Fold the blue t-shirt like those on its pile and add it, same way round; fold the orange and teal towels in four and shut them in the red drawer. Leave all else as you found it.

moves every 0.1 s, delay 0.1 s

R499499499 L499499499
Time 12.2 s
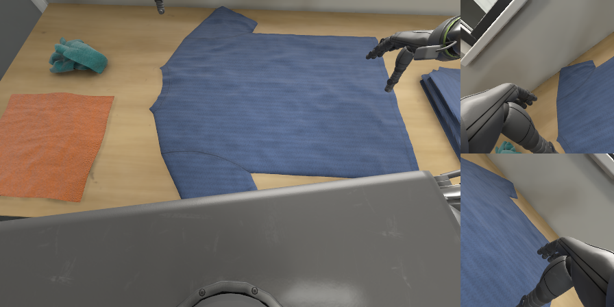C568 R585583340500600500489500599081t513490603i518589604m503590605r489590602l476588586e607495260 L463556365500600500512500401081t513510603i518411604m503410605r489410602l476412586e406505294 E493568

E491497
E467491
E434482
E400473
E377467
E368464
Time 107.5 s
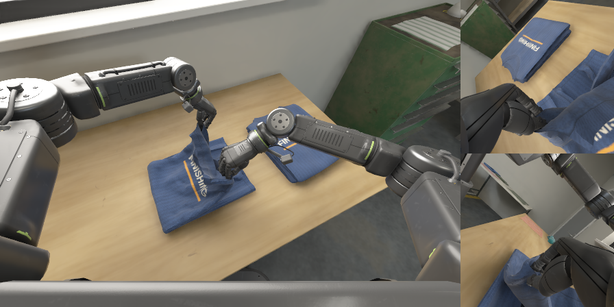C554 R497617319467593486415464462000t512529604i518541605m504539605r490538603l476540592e590577296 L475617367471595486414468462000t513464604i519456606m503459605r489462602l477460591e417551312 E500554

R515529508496500507500 L515528508498500507500
R514529507497500507500e496517492 L514528507498500507500
R513530507497500507500e494516493 L513529507497500507500
R512530507497500507500e492516494 L512529506497500507500
R512530506497500507500e490517495 L512530506498500507500
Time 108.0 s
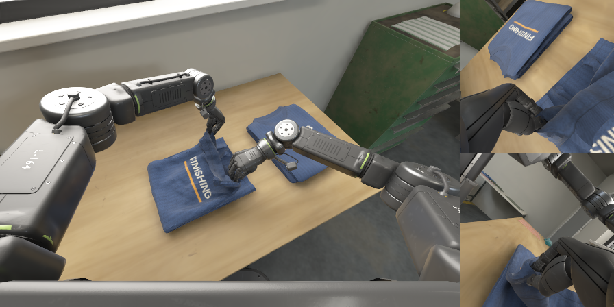C554 R502629323458589481419454464000t512529604i518541605m504539605r490538603l476540592e590585292 L481629370462591482417458463000t513464604i519455606m502459605r489462602l477460591e432558315 E500554

R511529505497500506500 L511530505498500506500
R509526504498500505500 L509526504499500505500
R506520503499500504500 L506520502499500504500
R503513501 L504512500
R501506500500500501500
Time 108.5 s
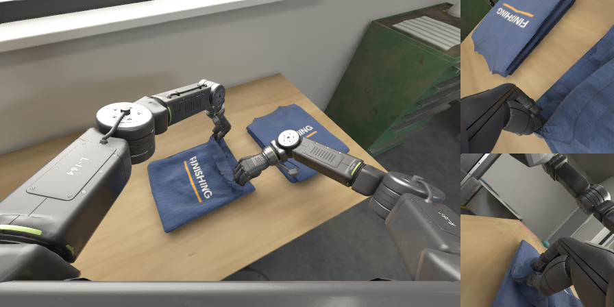C554 R506639325451584478423446465000t512530604i518541605m504539605r490538603l476540592e586591290 L484640373455587480421451464000t512464604i519455606m502459605r489462602l477460591e449566314 E500554

hold
hold
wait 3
R499499499 L498498498
R499499500 L498498497
hold
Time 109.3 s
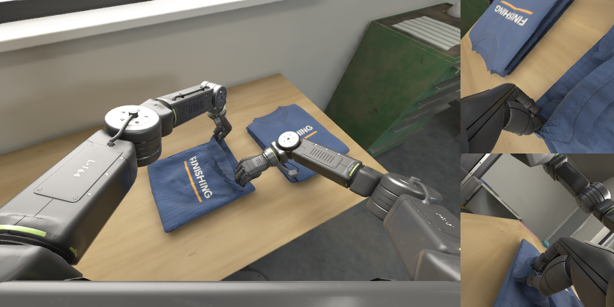C554 R506641325451584478423446465000t512530604i518541605m504539605r490538603l476540592e585592289 L485641373455587480421450464000t512464604i519455606m502459605r489462602l477460591e452567314 E500554

L498499497
R499499499
hold
L499499498
Rt505533482
Rt504529486i497484491m500495496r499504500l499503501 Lt504471483i497519491m501506496r500497501l498497501
R499499499500500499500t502510496i500504500m500510500r499512501l497514502 L499499498500500499500t502494496i498501498m501492500r499488502l497489503
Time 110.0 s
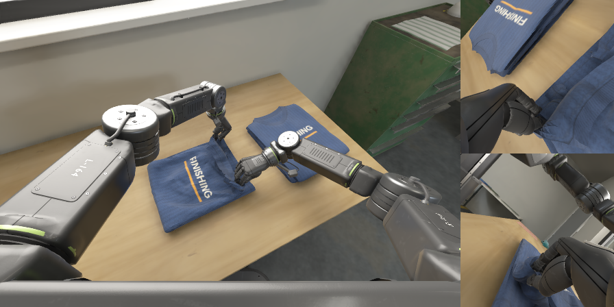C554 R506640325451584478423446465000t512530604i518541605m504539605r490538603l476540592e585592290 L484640373455587480421450464000t512464604i519455606m502459605r489462602l477460591e451567314 E500554

R500499499501500498500t500487501i500521501m500523501r499527501l499525501 L500498498501500498500t500520501i499482500m500480501r499477501l498475502
R500498499501500497500t500478502i500528501m500527502r500526500l501525500 L500498498501500497500t501528501i499478499m501479500r499475500l501475500
R500498499502500496500t500474501i499523499m501518500 L500498498502500496500t501530501i500479499m501484500r501483499
R500498499502500496500t500487500i499511499m500510499r501508498l501508499 L500498498502500496500t500515500i500489499m501489500r502492498l502493498
R500498499502500495500t500496499l501504499 L500498499502500496500t500504500r501495499l501496499
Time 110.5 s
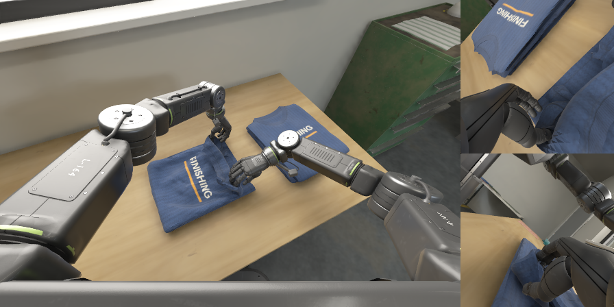C554 R506640325453586479422448465039t512513605i518567606m503565606r489566603l476567593e586591290 L485640373457588481420453464037t513486605i518435606m503438605r488436603l476433593e449567314 E500554

R500499499502500495500 L499498499502500496500t500499500
R500499499502500495500t500501500i500499500m500501500r500501500 L500498498502500496500r500498500
R500499499502500496500 L500498498502500496500
R500498499502500496500 L500498499502500495500
R500498499502500496500 L500498499502500495500
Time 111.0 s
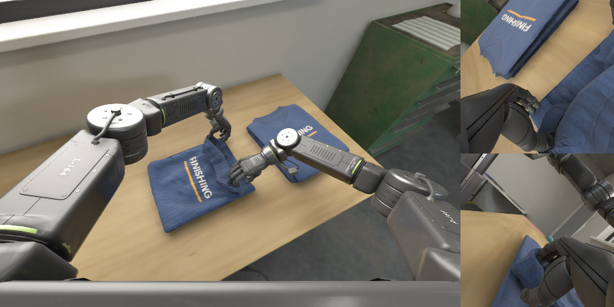C554 R506640326459589481419455464046t512510604i518569605m503568605r490569602l476571592e587589291 L485640373462591483417458463046t513490605i518431605m503431606r489431602l477429592e444566314 E500554

R500498499502500495500 L500499499502500496500e495499500
R500499499502500495500 L500499498502500496500
R501499499502500495500 L500498498502500496500
R501498499502500496500 L500498499502500495500
R500498499502500496500
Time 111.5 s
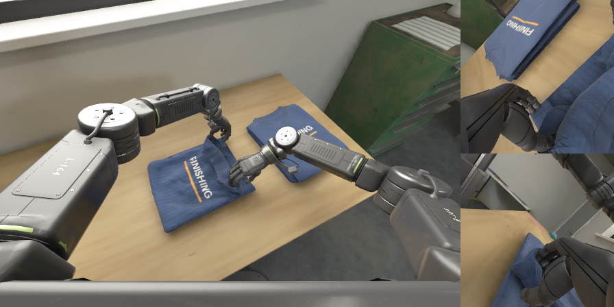C554 R507640326464592484416461463046t512510604i518568605m503569605r490569602l476571592e588587291 L486640373467593486415464462046t513490605i518431605m503431606r489431602l477429592e440566314 E500554

R500498499502500497500 L500499499501500497500
L500499498501500498500
R500499499501500498500
hold
hold
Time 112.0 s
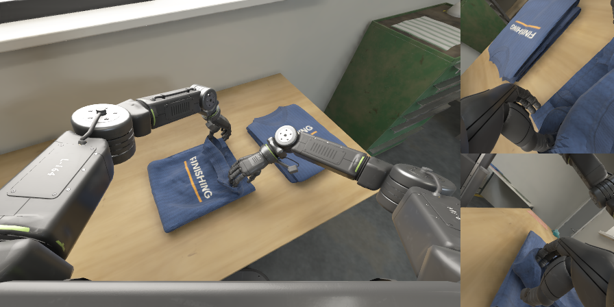C554 R507640326468594486415465462046t512510604i518568605m503569605r490569602l476571592e588586292 L486640373471595487413468461046t513490605i518431605m503431606r489431602l477429592e438566314 E500554

hold
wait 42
R505498501501500498500 L504498502501500497500
R510496503503500495500 L508495504503500494500
R513490505505500490500e508482506 L512490505505500490500
R512484506507500487500e508476510 L512483504506501486500
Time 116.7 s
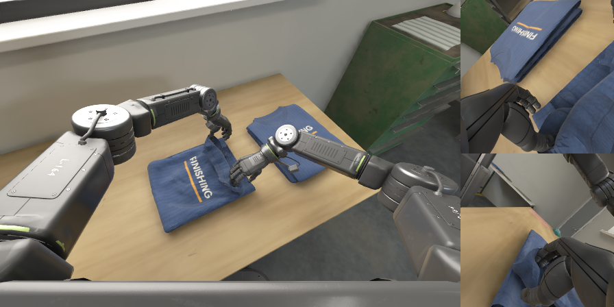C554 R509639326470595486414468462046t512510604i518568605m503569605r490569602l476571592e589585292 L487639374473596488413471461046t513490605i518431605m503431606r489431602l477429592e438566314 E500554

R506475505508500484500 L508475500507501485500
R499470503508500483500 L503470495507500484500
R492470502508500483500 L497470490507500485500i500501500
R487475501508500483500 L493475486507500484500e457496490
R479483499508500483500 L487484481506500484500
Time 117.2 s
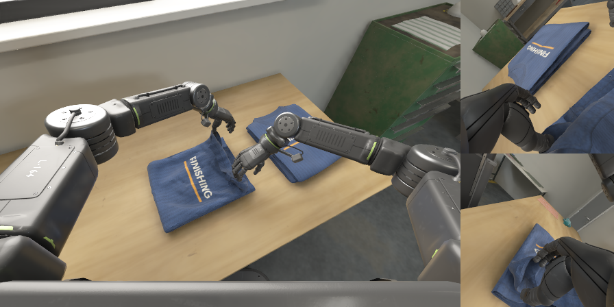C554 R511631329491599496409490459046t512510604i518568605m503569605r490569602l476571592e591575297 L491631374492600497409492460046t513490605i518431605m503431606r489431602l477429592e427565312 E500554

R472492496507500484500 L481492476506500484500
R466498494507500485500 L475498473506500486500
R462501491506500487500 L471501471506500487500
R460502490505500489500 L470504471505500489500
R462503490505500491500e460494517 L471505472504500490500
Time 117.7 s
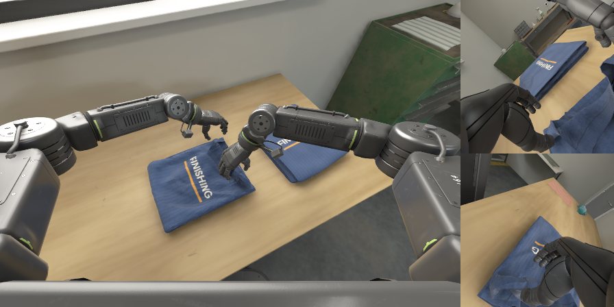C554 R502627328513599506410514459046t512510604i518568605m503569605r490569602l476571592e581569305 L484627366513599506409514460046t513490605i518432605m503431606r489431602l477429592e408567304 E500554

R467504491504500493500 L476505476503500492500
R475504493503500494500 L481504481502500494500
R485502495 L489503487
R493501497
L499500497
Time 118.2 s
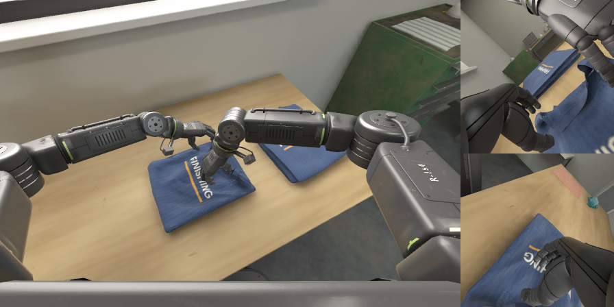C554 R490629326523597510412525460046t512510604i518568605m503569605r490569602l476571592e568568310 L475629358523597510412525461046t513490605i518432605m503431606r489431602l477429592e396571294 E500554

hold
L501499499500500500500
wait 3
R502499499 L502500499
hold
L502500499
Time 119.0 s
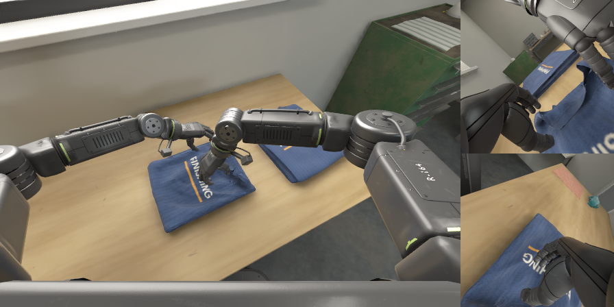C554 R489629325524597510412526461046t512510604i518568605m503569605r490569602l476571592e568568311 L475629358524597510412526461046t513490605i518432605m503431606r489431602l477429592e395571294 E500554

hold
hold
R502503499 L502503498
R502508499 L502507498
R504514499 L504513497
R505518499 L505517496
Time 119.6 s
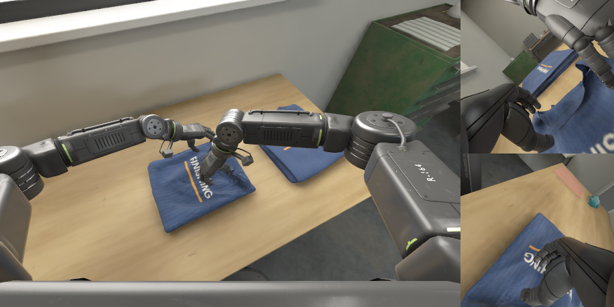C554 R489631325524597510412526461046t512510604i518568605m503569605r490569602l476571592e568568310 L475631357524597510412526461046t513490605i518432605m503431606r489431602l477429592e396572294 E500554

R506521500 L506520496
R508522501 L506522496
R510521502 L508521497e510511503
R513519503501500500500 L510519498
R516515504 L514515501
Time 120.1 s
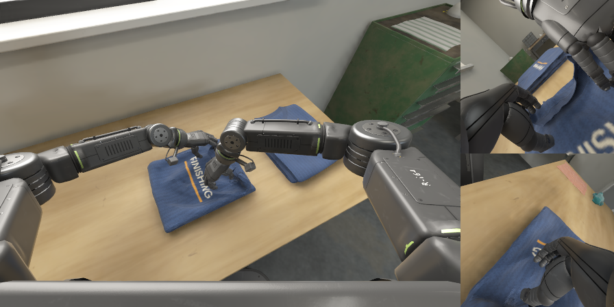C554 R492639326524597510412526460046t512510604i518568605m503569605r490569602l476571592e569572309 L478639356524597510412526461046t513490605i518432605m503431606r489431602l477429592e398576294 E500554

R518512506 L516511504
R520508508 L520507506
R521505509 L521505508
R521503509 L522503509
R522501508 L522501509
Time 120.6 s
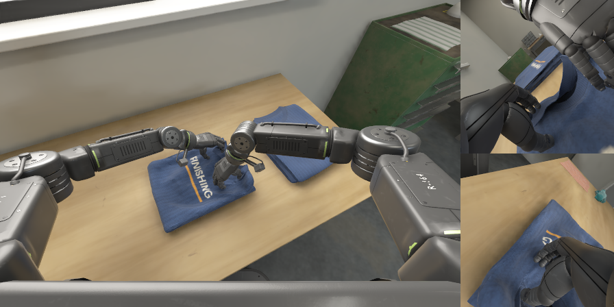C554 R499643329523597511412526461046t512510604i518568605m503569605r490569602l476571592e573574307 L484644359524597510412526461046t513490605i518432605m503431606r489431602l477429592e404579297 E500554

R522501508e513496497 L522500509
R523500508 L522500509
R523500509 L523500509
R522499509 L523499509
R522499510 L523499509e524500511
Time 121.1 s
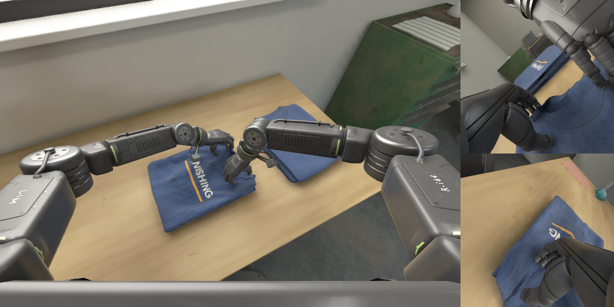C554 R508643333523597511412526461046t512510604i518568605m503569605r490569602l476571592e578573305 L493644363524597510412526461046t513490605i518432605m503431606r489431602l477429592e412581301 E500554

R522500509 L522499509
R523500509 L522499509
R522500509 L522499509t499500500
R522499509 L523498509
R522498509 L522498508
